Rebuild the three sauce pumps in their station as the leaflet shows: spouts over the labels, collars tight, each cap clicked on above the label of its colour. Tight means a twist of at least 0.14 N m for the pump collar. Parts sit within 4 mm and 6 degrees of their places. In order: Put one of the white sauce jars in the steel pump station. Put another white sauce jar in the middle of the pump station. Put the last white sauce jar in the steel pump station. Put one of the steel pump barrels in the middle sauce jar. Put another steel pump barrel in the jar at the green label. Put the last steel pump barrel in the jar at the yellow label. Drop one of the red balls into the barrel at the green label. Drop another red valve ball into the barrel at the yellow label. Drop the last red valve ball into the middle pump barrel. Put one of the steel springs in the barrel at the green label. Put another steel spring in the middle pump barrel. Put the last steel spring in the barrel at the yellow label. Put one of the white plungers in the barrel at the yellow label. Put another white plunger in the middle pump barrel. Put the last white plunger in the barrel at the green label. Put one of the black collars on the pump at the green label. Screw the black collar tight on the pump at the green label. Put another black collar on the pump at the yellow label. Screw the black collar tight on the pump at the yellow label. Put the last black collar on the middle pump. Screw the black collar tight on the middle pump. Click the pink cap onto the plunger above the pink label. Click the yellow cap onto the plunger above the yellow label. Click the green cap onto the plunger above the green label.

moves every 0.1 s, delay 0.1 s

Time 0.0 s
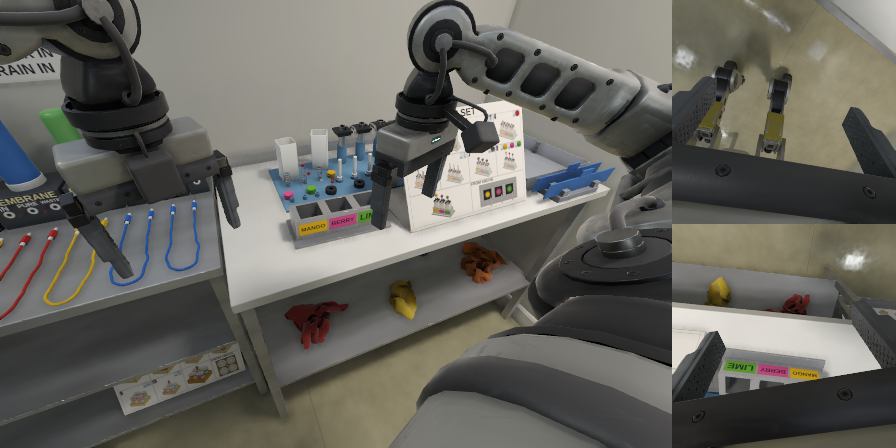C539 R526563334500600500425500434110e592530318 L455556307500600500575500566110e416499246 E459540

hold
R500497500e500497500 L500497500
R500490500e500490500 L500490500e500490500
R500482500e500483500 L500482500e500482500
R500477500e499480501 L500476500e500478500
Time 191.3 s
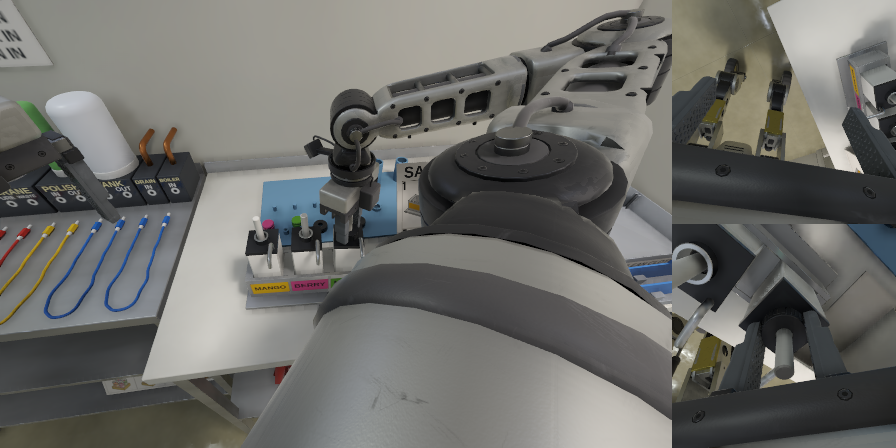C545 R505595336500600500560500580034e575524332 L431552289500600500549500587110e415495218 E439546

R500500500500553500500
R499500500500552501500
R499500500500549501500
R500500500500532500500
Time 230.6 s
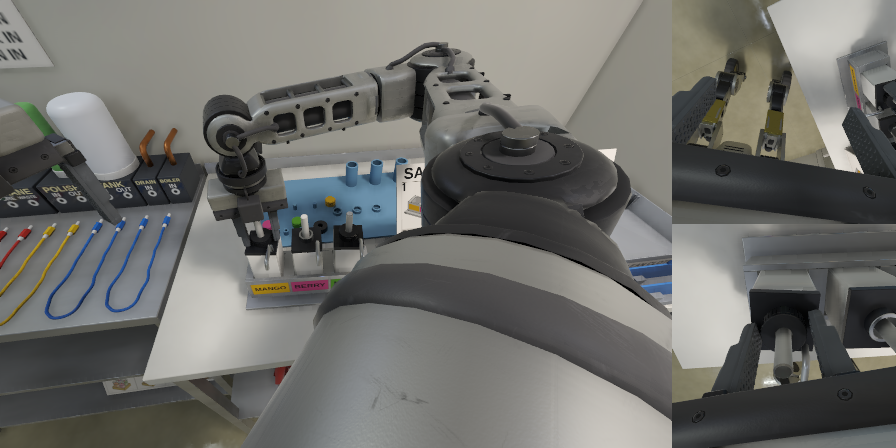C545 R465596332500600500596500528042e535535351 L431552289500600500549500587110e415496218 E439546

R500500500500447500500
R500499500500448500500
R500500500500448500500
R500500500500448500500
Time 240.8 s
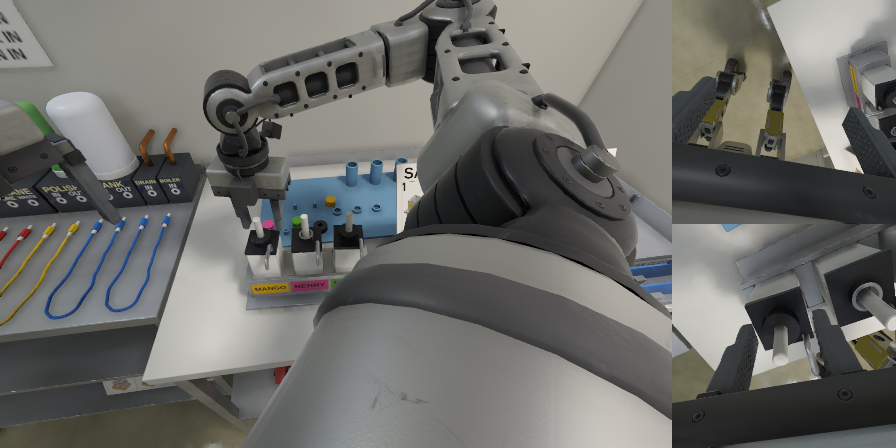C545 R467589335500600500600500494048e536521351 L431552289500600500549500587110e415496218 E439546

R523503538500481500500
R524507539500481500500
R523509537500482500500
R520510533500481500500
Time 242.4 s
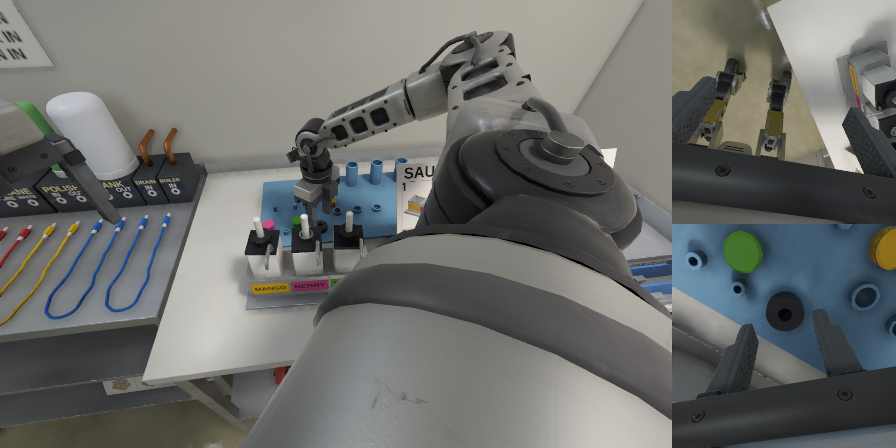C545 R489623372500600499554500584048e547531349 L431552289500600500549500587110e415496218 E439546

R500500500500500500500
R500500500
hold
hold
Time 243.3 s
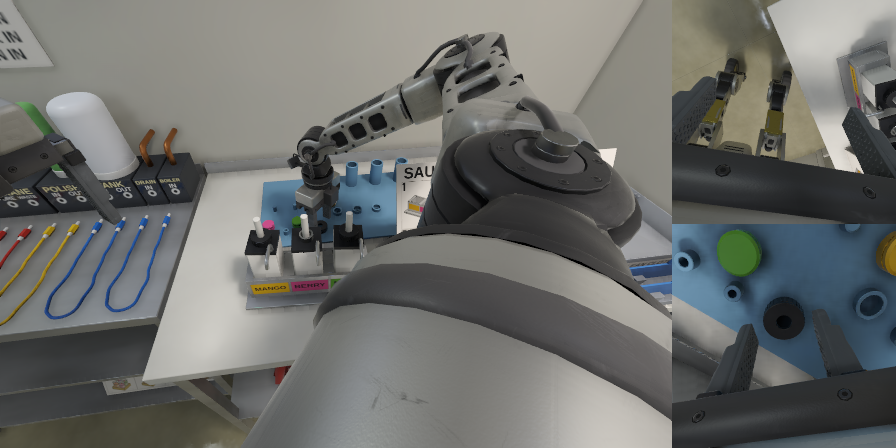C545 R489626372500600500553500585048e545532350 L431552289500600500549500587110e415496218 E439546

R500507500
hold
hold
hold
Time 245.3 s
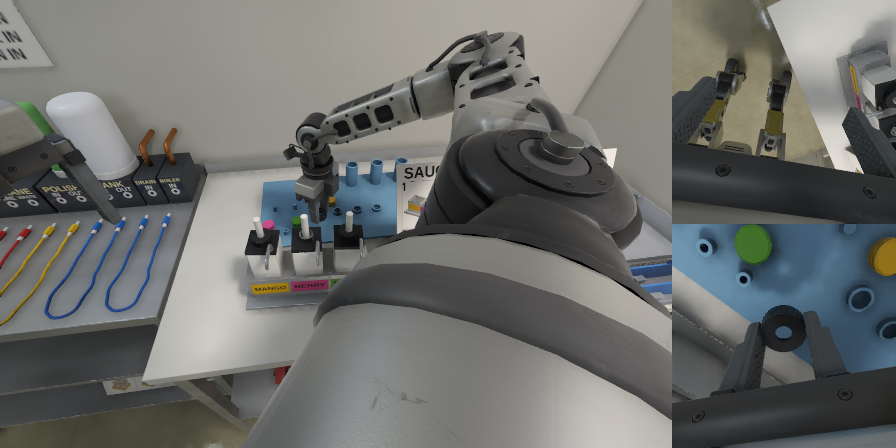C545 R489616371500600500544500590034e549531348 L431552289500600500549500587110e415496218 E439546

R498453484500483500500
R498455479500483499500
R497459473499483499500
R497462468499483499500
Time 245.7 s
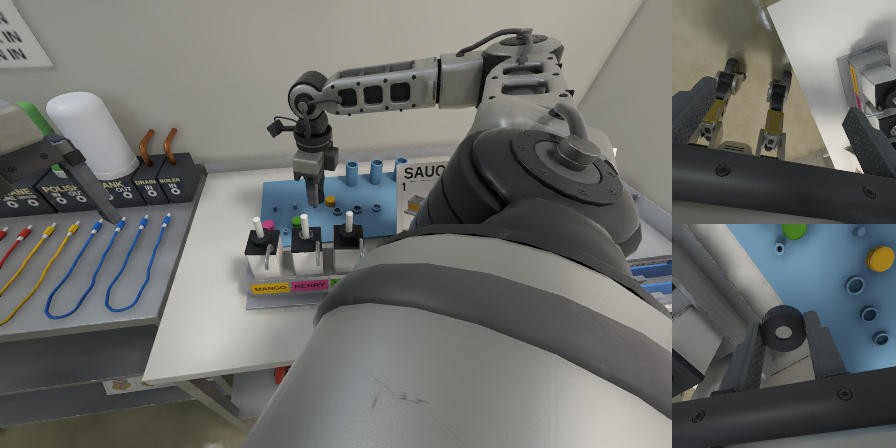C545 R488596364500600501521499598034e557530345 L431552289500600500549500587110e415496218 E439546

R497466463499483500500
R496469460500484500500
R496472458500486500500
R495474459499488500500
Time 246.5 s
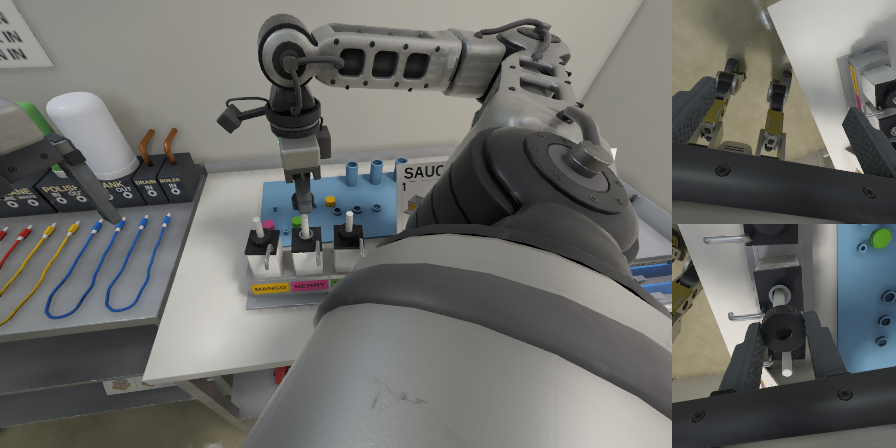C545 R486575335500600500478500597034e557529345 L431552289500600500549500587110e415496218 E439546

R500500499
hold
R500502500
R500513500
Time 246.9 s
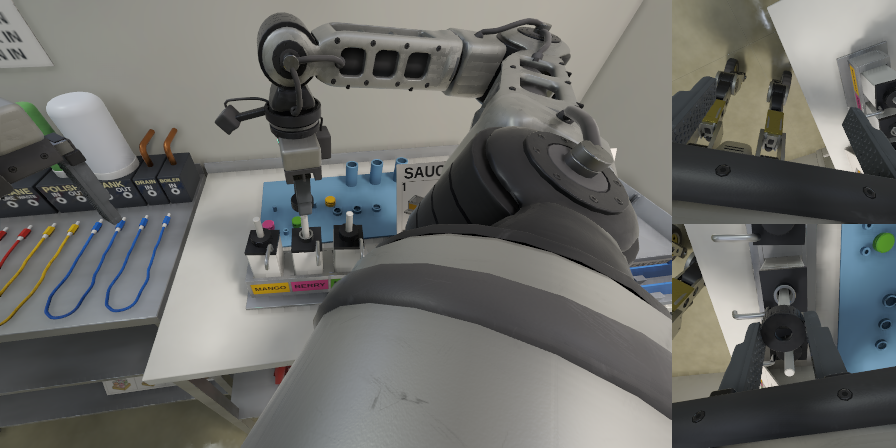C545 R486575334500600500476500597034e557529345 L431552289500600500549500587110e415496218 E439546

R500524500
R500525500
R500522500
R500521501
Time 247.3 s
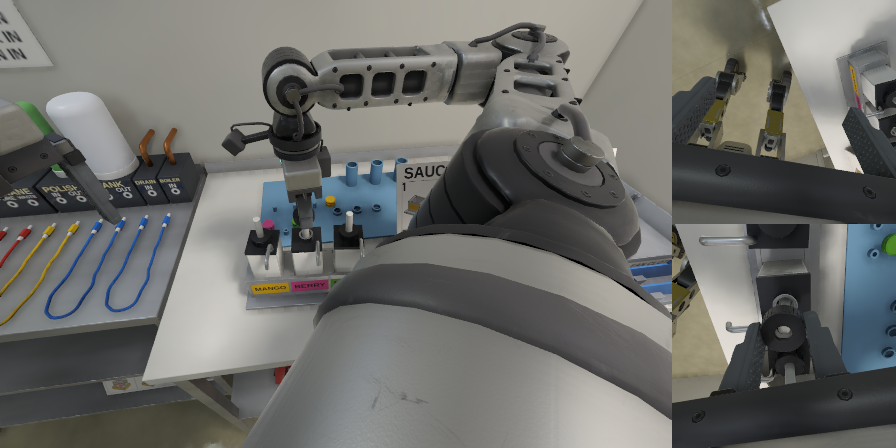C545 R486584334500600500476500597034e557529345 L431552289500600500549500587110e415496218 E439546

R500521500
R500514500
hold
hold
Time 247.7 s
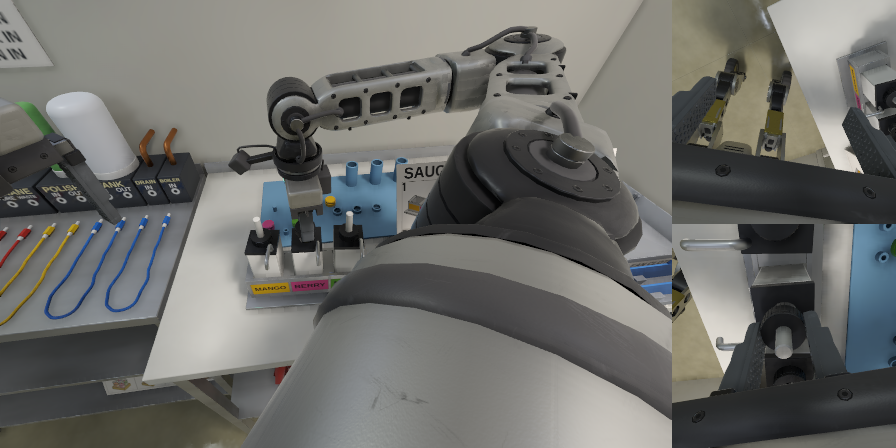C545 R486591334500600500476500597034e557530345 L431552289500600500549500587110e415496218 E439546

hold
R500502500
R500505501
R500507501
R500507500
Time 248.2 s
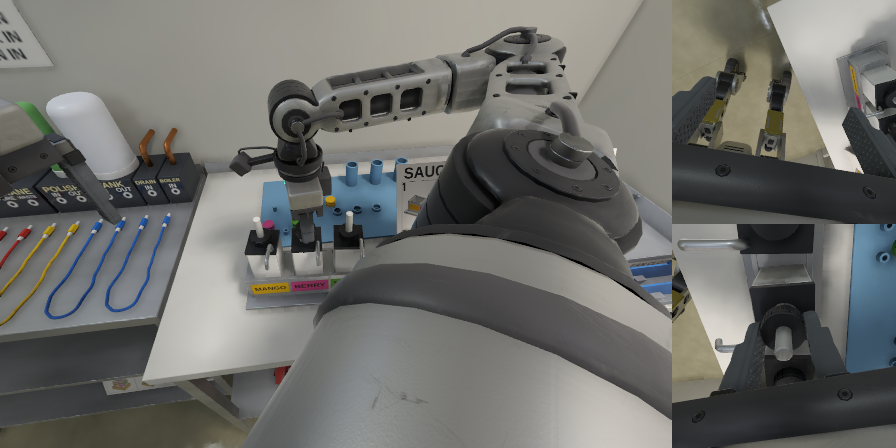C545 R486592334500600500477500597034e557530345 L431552289500600500549500587110e415496218 E439546

R500505500
hold
R500501500
hold
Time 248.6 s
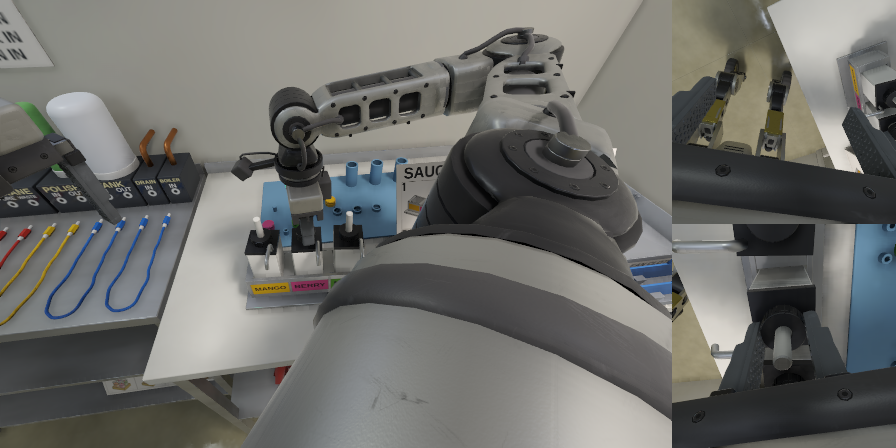C545 R486594334500600500477500597034e557530345 L431552289500600500549500587110e415496218 E439546

R500501500500504500500
R500501500500522500500
R500501500500541500500
R500501500500550500500
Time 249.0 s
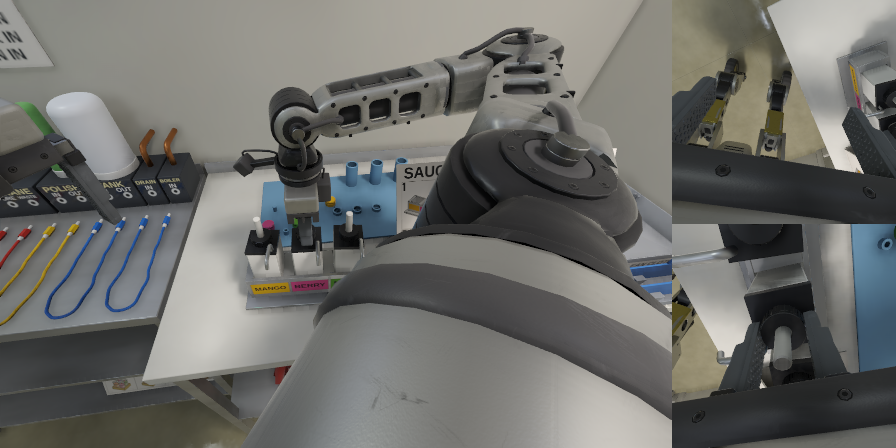C545 R486594334500600500497500600034e557530345 L431552289500600500549500587110e415496218 E439546

R500501500500552500500
R500501500500553500500
R500501501500553500500
R500501501500552500500
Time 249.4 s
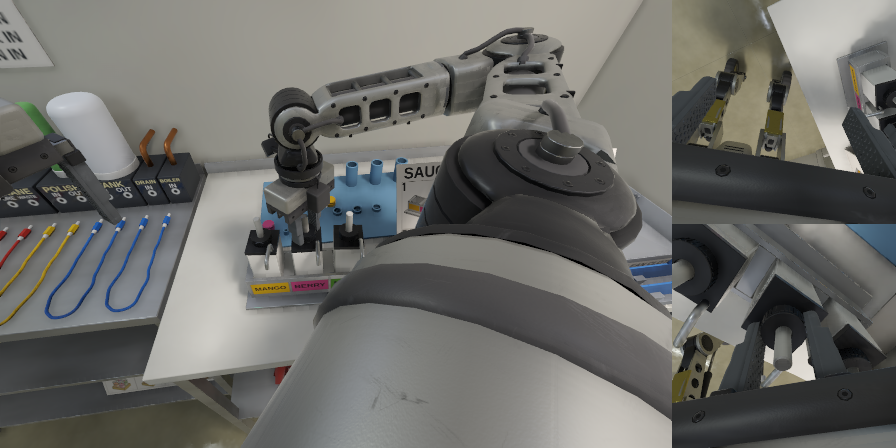C545 R486594334500600500567500574034e557530345 L431552289500600500549500587110e415496218 E439546

R500501500500552500500
R500501500500553500500
R501501500500549499500
R501501501500531499500
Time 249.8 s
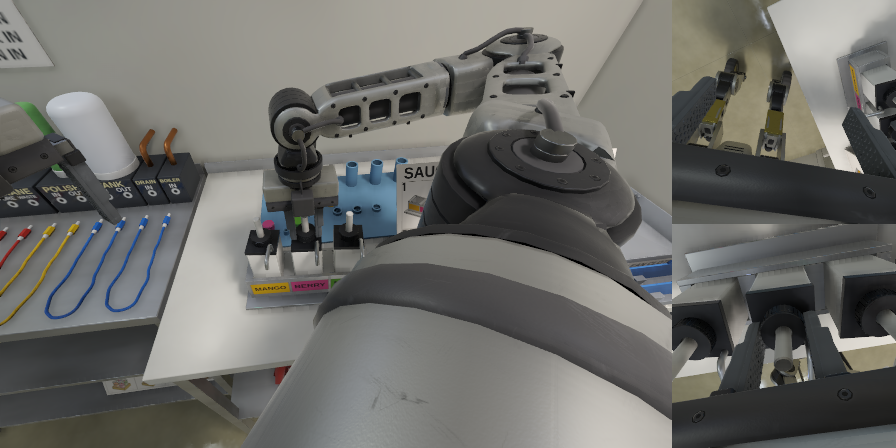C545 R485594334499600500600501506034e557530345 L431552289500600500549500587110e415496218 E439546

hold
R501501500500502500500
hold
hold
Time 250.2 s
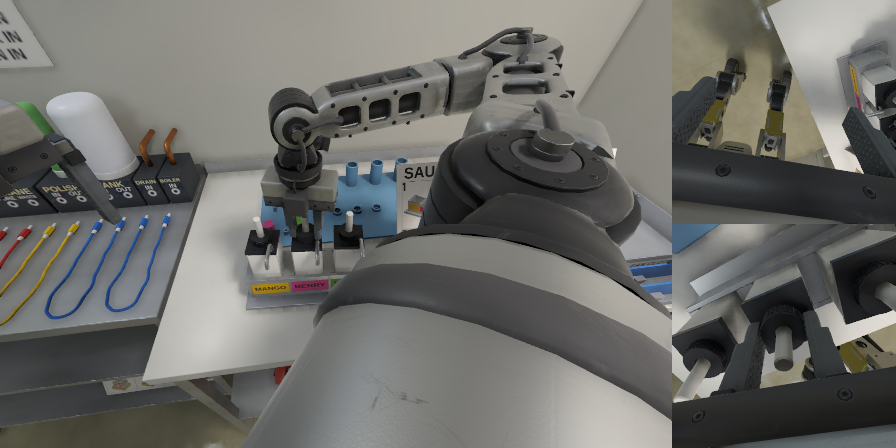C545 R486594334500600500599500488034e557530345 L431552289500600500549500587110e415496218 E439546

R501501500500500499510
R500500501500496500508
R500500501500478500500
R500499500500459500500
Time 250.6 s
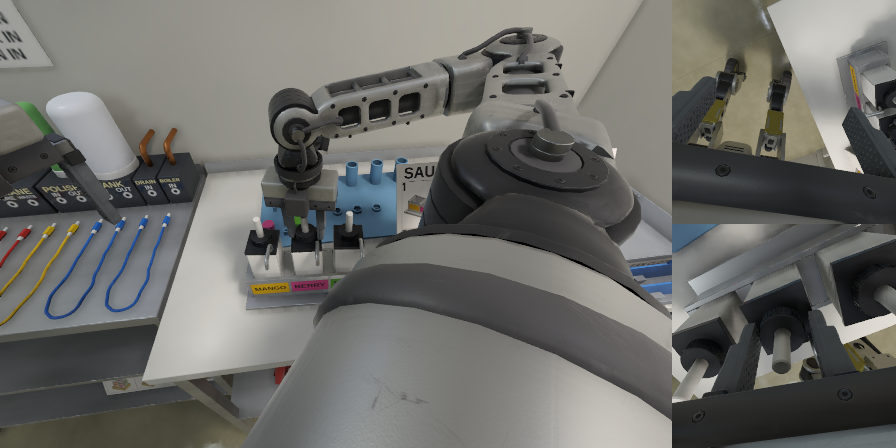C545 R486594334500600500600500494042e556530345 L431552289500600500549500587110e415496218 E439546

R500499499500450500500
R499500500500448500500
R500500500500448500500
R500500500500448500500
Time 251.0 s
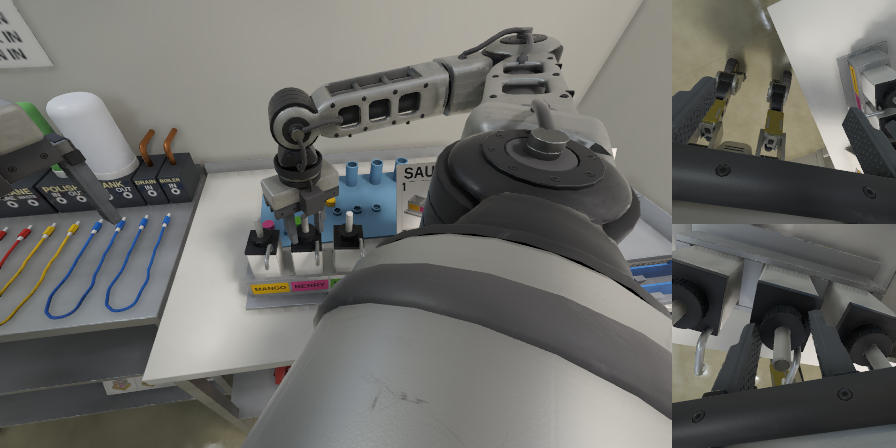C545 R486594334500600500579500562042e556530345 L431552289500600500549500587110e415496218 E439546

R500500500500448500500
R500500500500447500500
R500500500500447500500
R500500500500451500500
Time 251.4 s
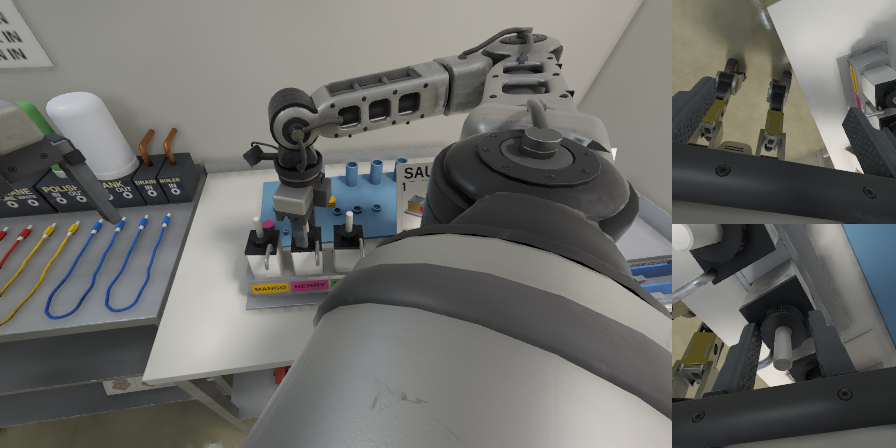C545 R486594334500600500523500597042e556530345 L431552289500600500549500587110e415496218 E439546

R500500500500469500500
hold
hold
hold
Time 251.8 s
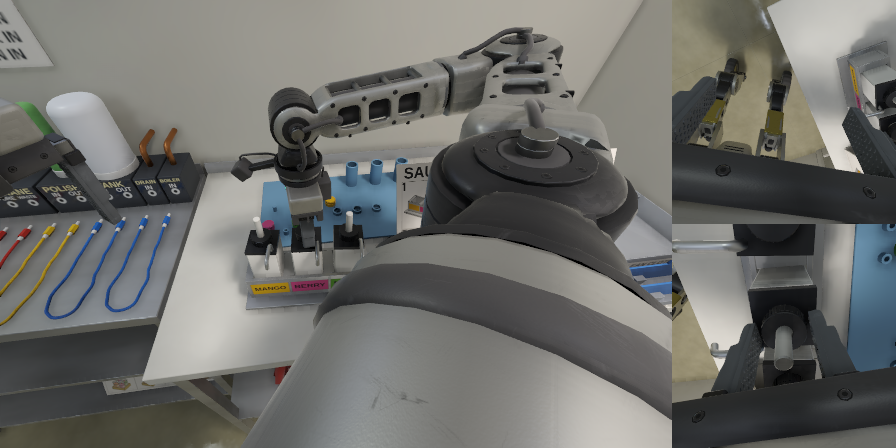C545 R486594334500600500476500597042e556530345 L431552289500600500549500587110e415496218 E439546

R500500500500500500485
hold
hold
hold
R500500500500512500500
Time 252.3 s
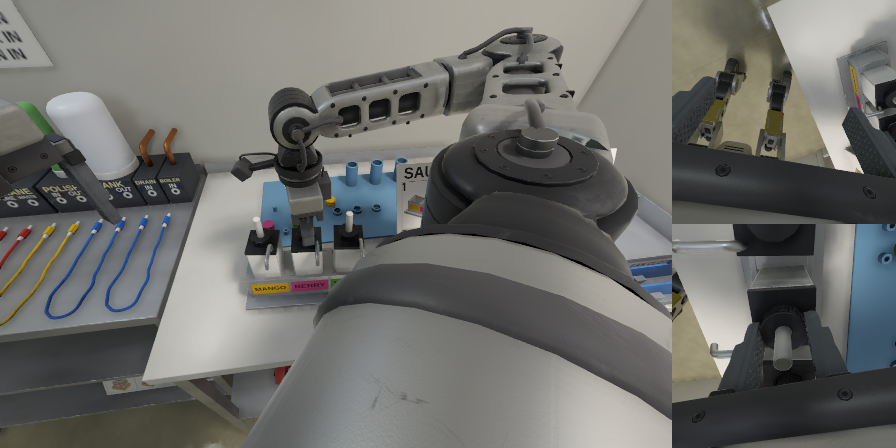C545 R486594334500600500476500597035e556530345 L431552289500600500549500587110e415496218 E439546

R500500500500532500490
R500500500500547500500
R500500500500552500500
R500500500500552500500
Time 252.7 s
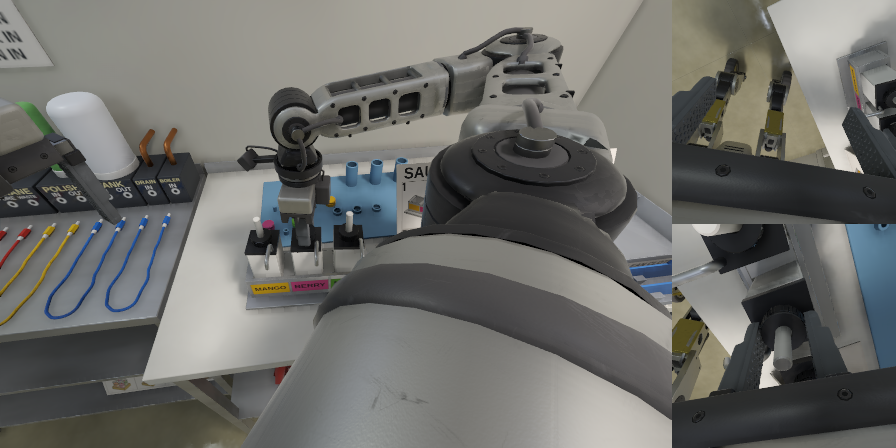C545 R486594334500600500516500599035e556530345 L431552289500600500549500587110e415496218 E439546

R500500500500552500500
R500500500500552500500
R500500500500552500500
R501500501500552500500
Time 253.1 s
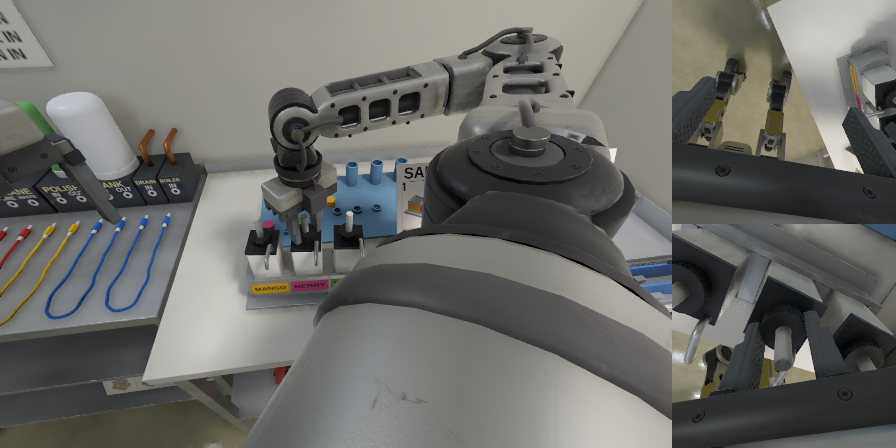C545 R486594334500600500580500560035e556530345 L431552289500600500549500587110e415496218 E439546

R501500501500553500500
R501500501500541499500
R501500500501521499500
hold
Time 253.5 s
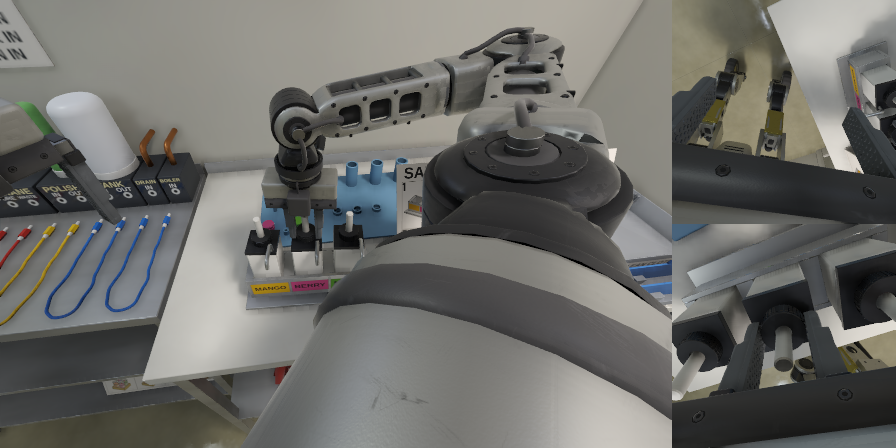C545 R486594334499600500600501493035e557530345 L431552289500600500549500587110e415496218 E439546

hold
hold
R500500501500500500510
R500500501500500500507
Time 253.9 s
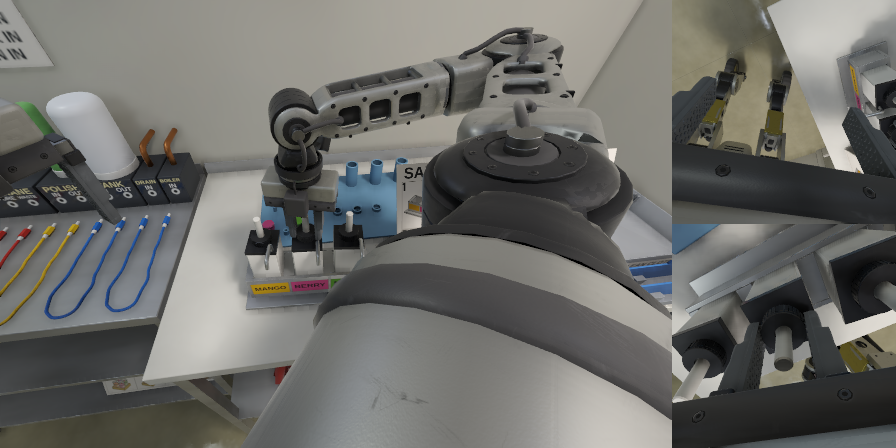C545 R486594334500600500599500488035e557530345 L431552289500600500549500587110e415496218 E439546

hold
hold
R500500499500488500500
R500500500500468500500
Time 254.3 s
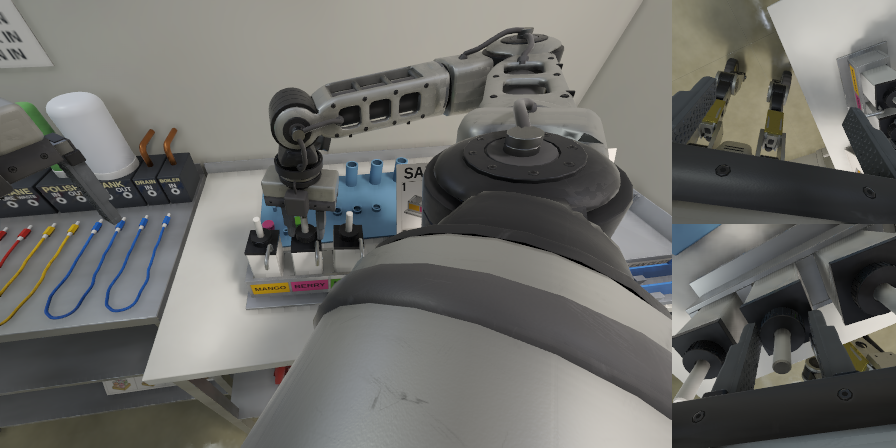C545 R486594334500600500599500488042e557530345 L431552289500600500549500587110e415496218 E439546

R500500500500453500500
R500500500500448500500
R500500500500448500500
R500500500500448500500
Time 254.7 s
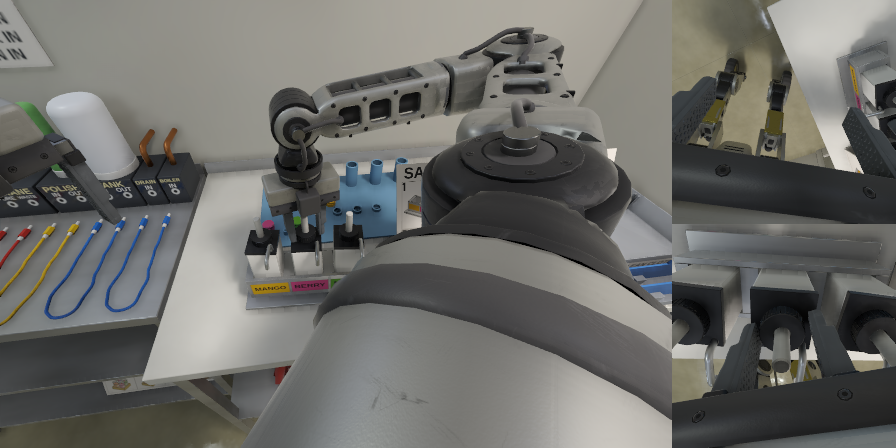C545 R486594334500600500589500546042e557530345 L431552289500600500549500587110e415496218 E439546

R500501500500448500500
R500501500500448500500
R500500500500448500500
R500499500500447500500
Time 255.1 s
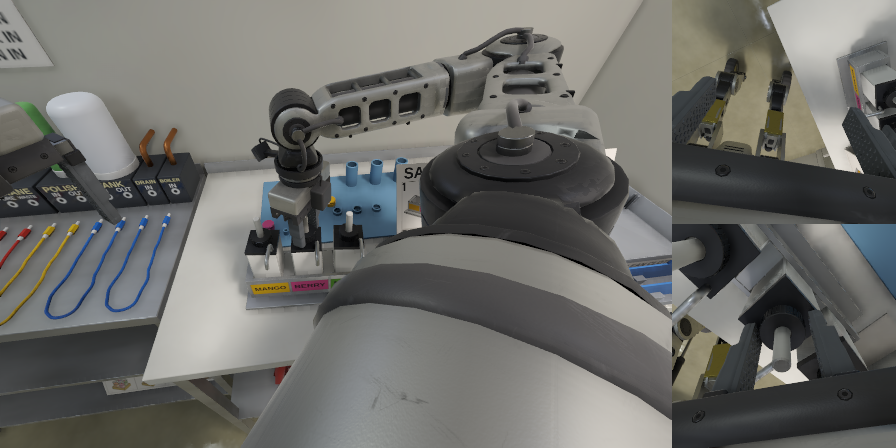C545 R486594334500600500533500595042e557530345 L431552289500600500549500587110e415496218 E439546

R500500500500459500500
R500500500500480500500
hold
hold
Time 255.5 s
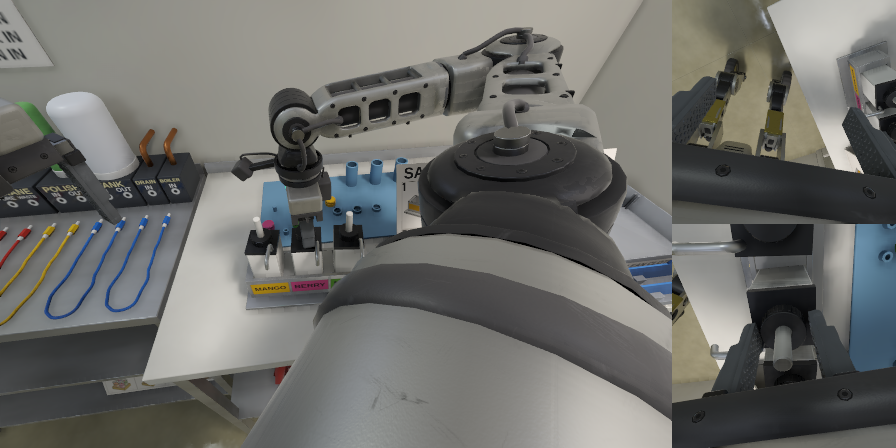C545 R486594334500600500477500597042e556530345 L431552289500600500549500587110e415496218 E439546

R500500500500500500485
hold
hold
hold
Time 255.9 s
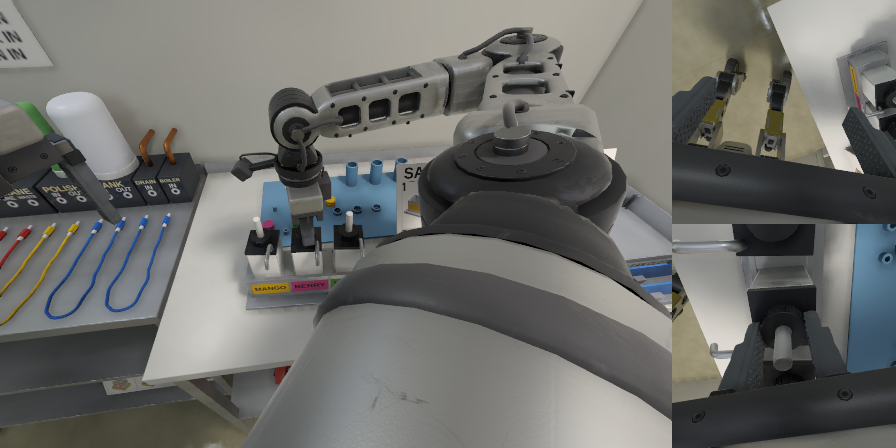C545 R486594334500600500476500597035e557530345 L431552289500600500549500587110e415496218 E439546

R500500500500504500500
R500500500500521500490
R500500500500541500500
R500500500500550500500
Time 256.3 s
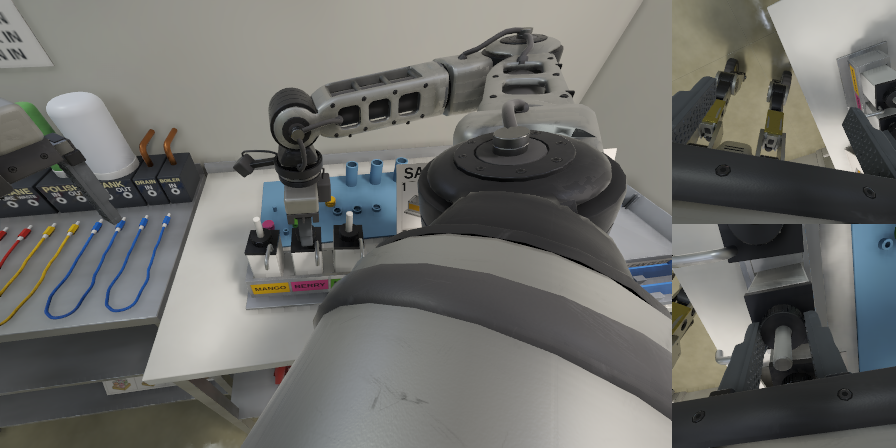C545 R486594334500600500497500600035e556530345 L431552289500600500549500587110e415496218 E439546

R500500500500552500500
R500500500500552500500
R500500501500553500500
R500500501500553499500
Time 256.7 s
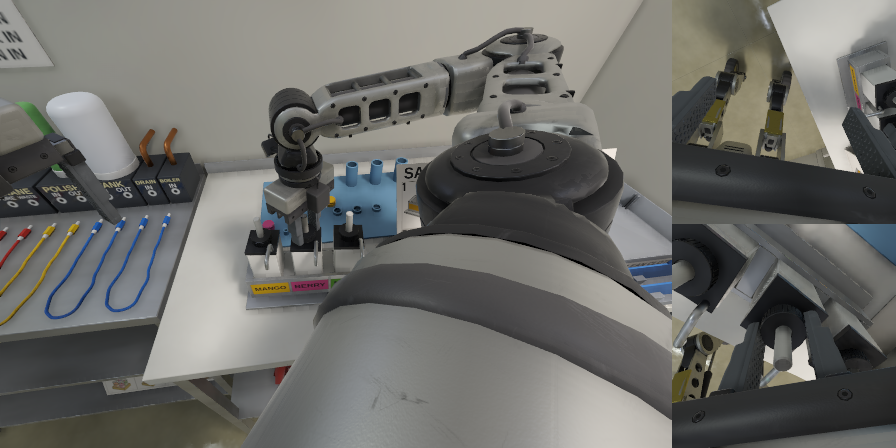C545 R486594334500600499567501574035e557530345 L431552289500600500549500587110e415496218 E439546

R501500501500552499500
R501501500501552500500
R501501500501549500500
R501500500500531499500
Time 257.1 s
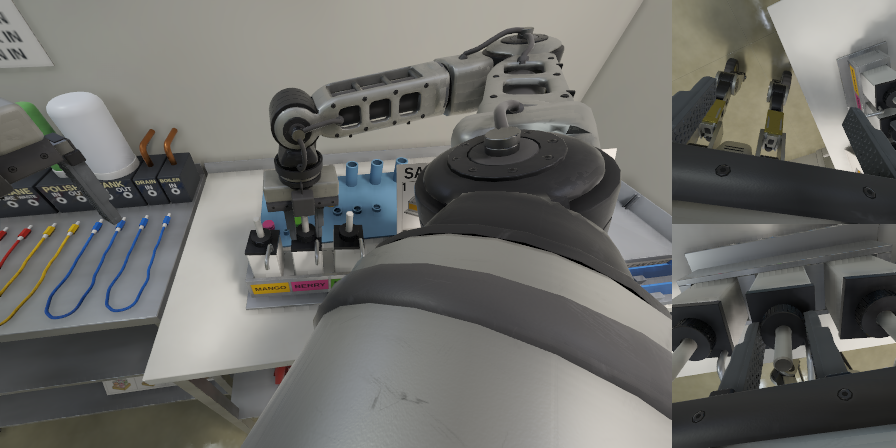C545 R486594334499600500599501516035e557530345 L431552289500600500549500587110e415496218 E439546

R501500500500512499500
hold
hold
R500500500500499500510
